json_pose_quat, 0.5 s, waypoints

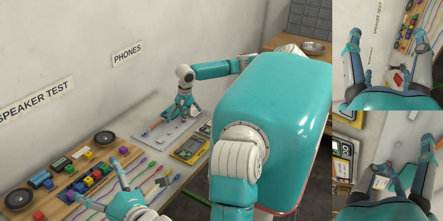R 433 -254 40, 1 0 -100, 88 -48 2, 0, tips 0 -5 123, 84 0 118, 0 5 123, -85 0 117. L 231 468 349, 87 -38 -30, -48 -80 -38, 126, tips 0 73 123, 73 0 123, 0 -73 123, -73 0 123. Base. Camera -139 823 902, 43 -70 -56, -86 -52 -2
{"right": {"position": [0.433, -0.254, 0.040], "rotation": [0.006, 0.860, 0.510, 0.005], "gripper": 0.000, "thumb": [0.000, -0.005, 0.123], "index": [0.084, 0.000, 0.118], "middle": [0.000, 0.005, 0.123], "ring": [-0.085, 0.000, 0.117]}, "left": {"position": [0.231, 0.468, 0.349], "rotation": [0.003, 0.739, -0.320, 0.593], "gripper": 0.126, "thumb": [0.000, 0.073, 0.123], "index": [0.073, 0.000, 0.123], "middle": [0.000, -0.073, 0.123], "ring": [-0.073, 0.000, 0.123]}, "base": [0.000, 0.000, 0.000]}

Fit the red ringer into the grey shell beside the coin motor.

{"right": {"position": [0.436, -0.259, 0.044], "rotation": [0.006, 0.887, 0.462, 0.004], "gripper": 0.026, "thumb": [0.000, -0.019, 0.123], "index": [0.096, 0.000, 0.109], "middle": [0.000, 0.020, 0.123], "ring": [-0.096, 0.000, 0.108]}, "left": {"position": [0.231, 0.467, 0.349]}}
